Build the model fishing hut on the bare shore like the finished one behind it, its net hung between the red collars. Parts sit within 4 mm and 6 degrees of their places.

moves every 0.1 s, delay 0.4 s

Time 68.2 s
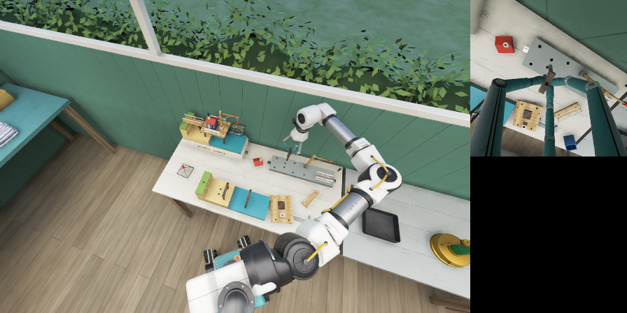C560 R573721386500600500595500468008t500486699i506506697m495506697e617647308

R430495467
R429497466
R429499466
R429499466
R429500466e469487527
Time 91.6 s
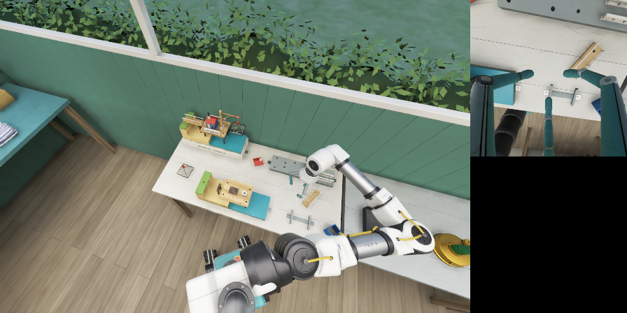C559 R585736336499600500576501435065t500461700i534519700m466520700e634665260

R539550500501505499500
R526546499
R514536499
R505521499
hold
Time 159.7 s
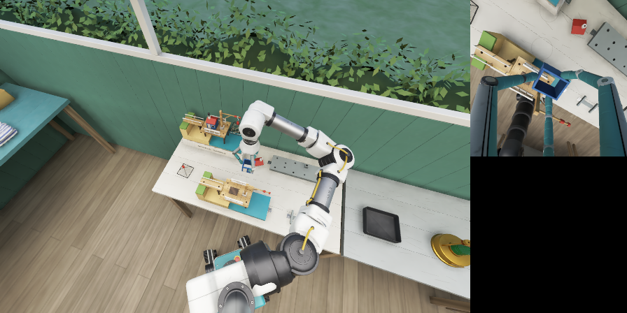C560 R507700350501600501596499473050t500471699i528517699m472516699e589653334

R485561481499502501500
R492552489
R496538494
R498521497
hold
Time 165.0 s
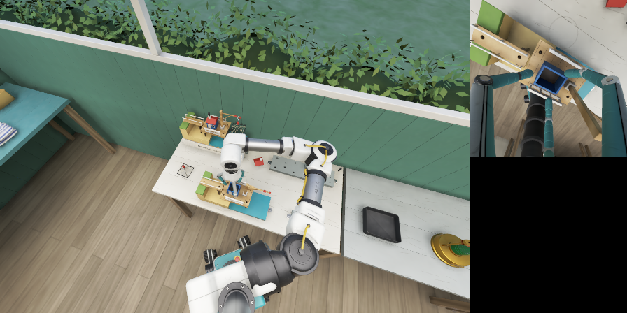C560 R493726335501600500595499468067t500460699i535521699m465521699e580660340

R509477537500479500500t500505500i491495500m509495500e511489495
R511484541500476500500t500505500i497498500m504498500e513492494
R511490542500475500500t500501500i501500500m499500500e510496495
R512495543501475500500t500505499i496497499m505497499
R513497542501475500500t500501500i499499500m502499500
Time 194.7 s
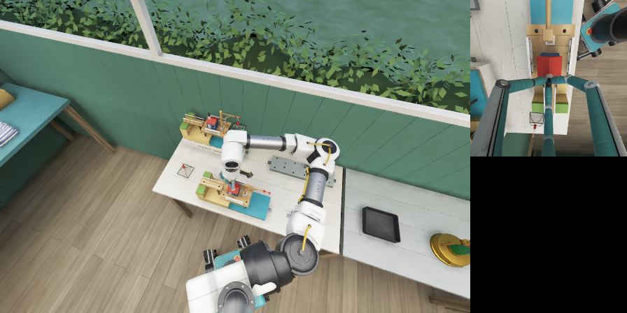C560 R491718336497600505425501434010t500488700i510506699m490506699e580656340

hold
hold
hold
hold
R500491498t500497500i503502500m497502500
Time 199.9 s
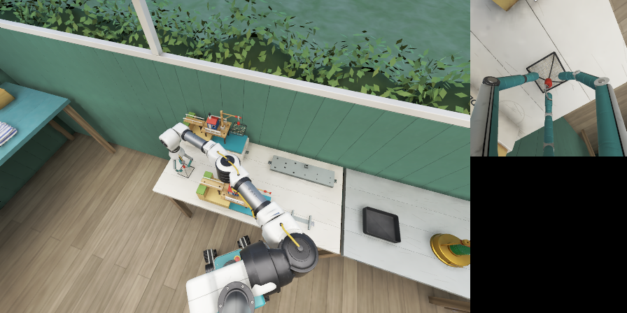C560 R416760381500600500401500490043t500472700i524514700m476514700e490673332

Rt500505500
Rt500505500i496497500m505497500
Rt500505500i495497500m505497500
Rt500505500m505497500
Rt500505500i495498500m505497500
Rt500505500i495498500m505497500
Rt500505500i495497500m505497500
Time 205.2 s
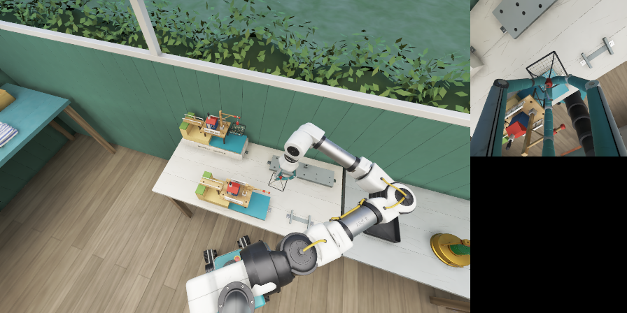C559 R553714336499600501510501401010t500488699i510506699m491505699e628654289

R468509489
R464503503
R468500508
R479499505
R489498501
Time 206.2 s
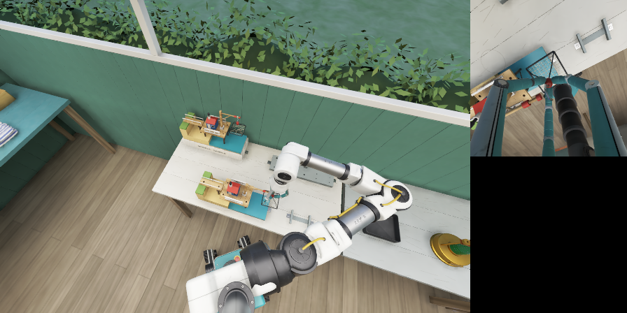C559 R541718320500600500520500402010t500488699i510506699m491505699e625655296

hold
R498499499
hold
hold
hold
hold
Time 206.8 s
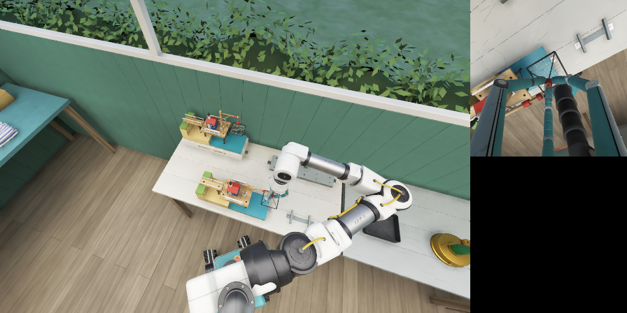C559 R541718320500600500520500402010t500488699i510506699m491505699e625655296

R495500500501501500500
R490501501m513493495e497498507
R485501503501501499500e493498515
R482500504e491497518
R482501504
R484503503
R488507500
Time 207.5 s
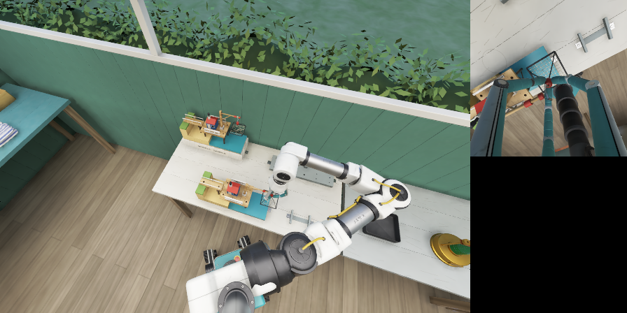C559 R539719320500600500519500402010t500488699i510506699m491505699e623655299

R493509498
R496508497
R498506498
hold
R499502499
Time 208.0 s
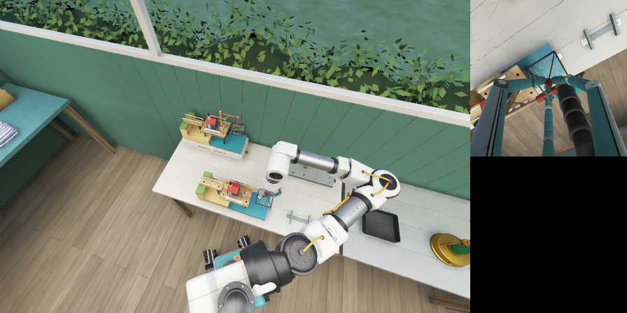C560 R533721322501600501519500402010t500488699i510506699m491505699e619655306

hold
hold
hold
Rt500505499i493496498m506496498
Rt500500501i500500501m500500501
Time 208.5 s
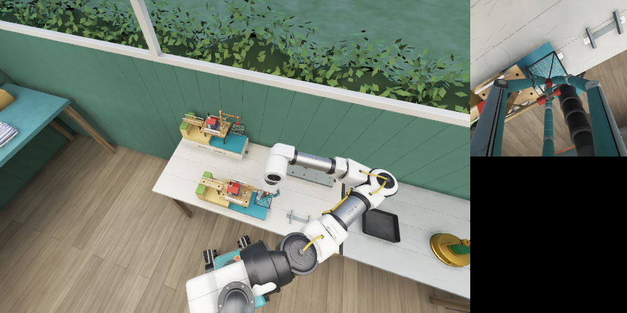C559 R533723322500600501519501402010t500488699i510506699m491505699e619656307

Rt500499500i501500500m499500500
Rt500499499i501501499m499501499
Rt500498499i501501499m498501499
Rt500497500i502501500m498501500
Rt500491500i507504500m492505500
Rt500486501i512507501m487507501
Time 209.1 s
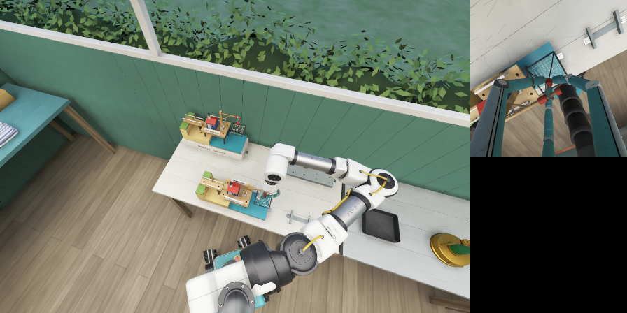C559 R533723322500600501519501402013t500486699i512507699m490506699e619656307

Rt500485501i514508501m485508501
hold
Rt500496500m495503500
hold
hold
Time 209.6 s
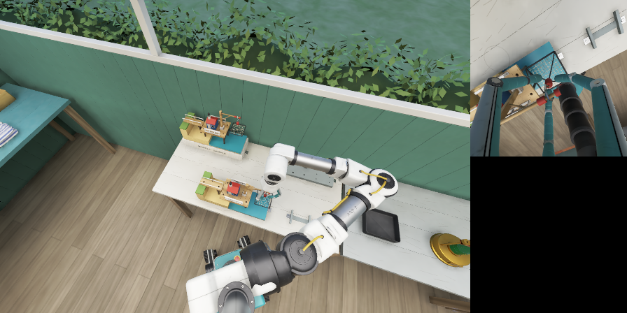C559 R533723322500600501519500402038t500473699i522513699m478512699e619656306

hold
hold
hold
hold
hold
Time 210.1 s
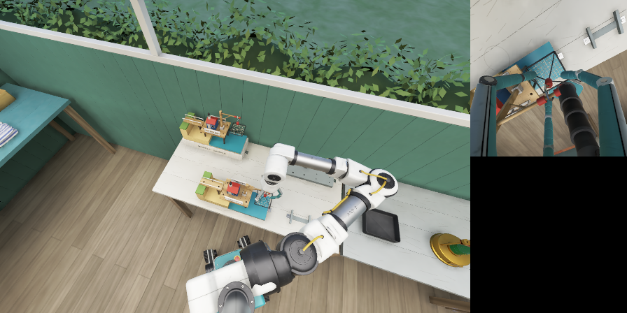C559 R533723322500600501519500402053t500467700i528517700m471516700e619656306

hold
hold
hold
hold
R499497498
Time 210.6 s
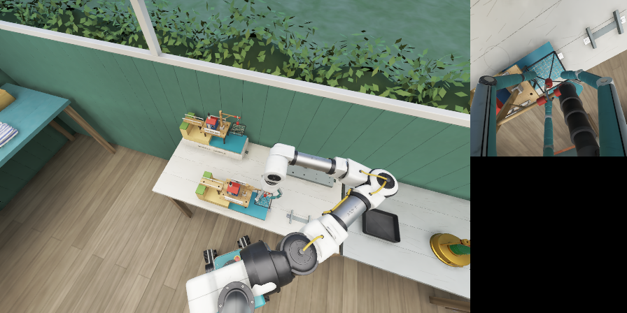C559 R533723322500600501519501402053t500467700i528517700m471516700e619656306

R499490498
R499480498
R499467499
R499456499
R501449499
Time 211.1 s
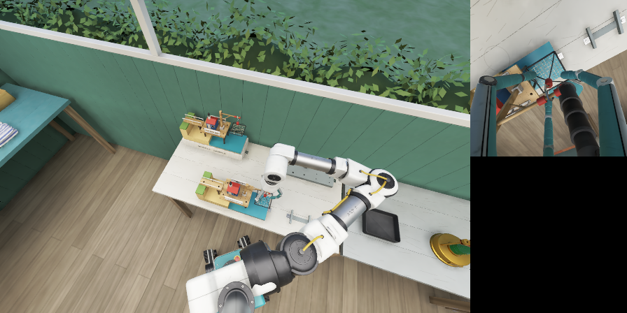C559 R533723322500600501519500402053t500467700i528517700m471516700e619656306

R505447498
R520450495
R538455493
R554461491
R560467490
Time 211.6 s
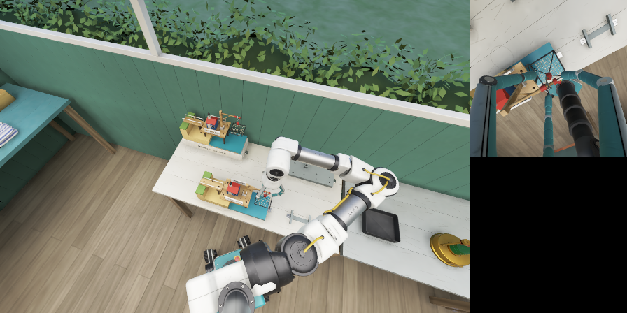C560 R533709322500600501519501402053t500467700i528517700m471516700e618652308

R552474491
R539481493
R523489496
hold
hold
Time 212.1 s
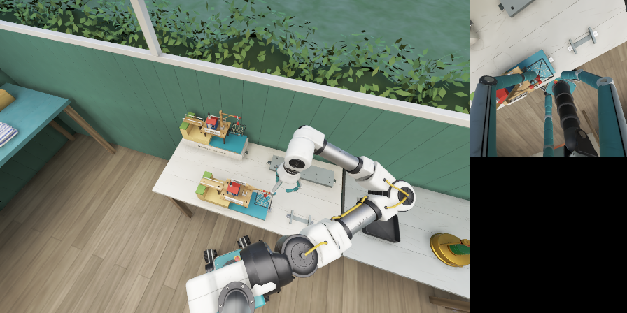C559 R550693320500600501519501402053t500467700i528517700m471517700e628652289

R499498499
hold
hold
hold
hold
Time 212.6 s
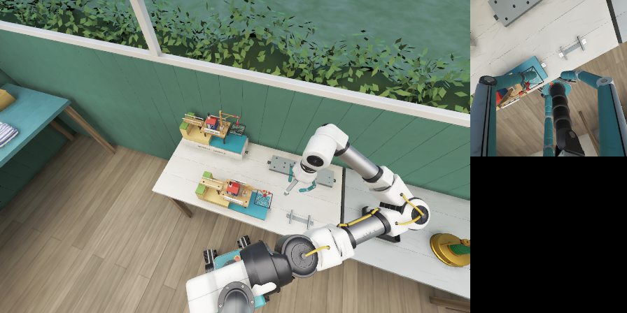C559 R558690318500600501519500402053t500467700i528517700m471516700e630652283

hold
hold
hold
hold
hold
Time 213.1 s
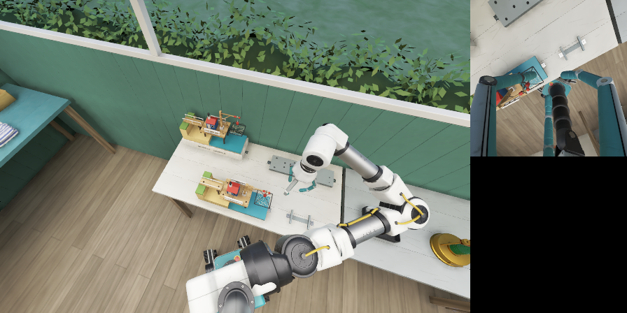C559 R558689319501600501519500402053t500467700i528517700m471516700e630652284

hold
hold
hold
hold
hold
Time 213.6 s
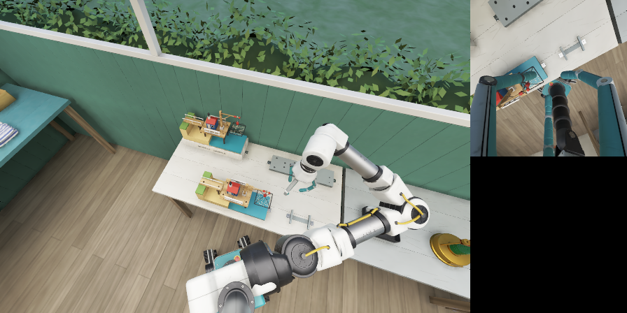C559 R558689319501600501519500402053t500467700i528517700m471516700e630652284

done
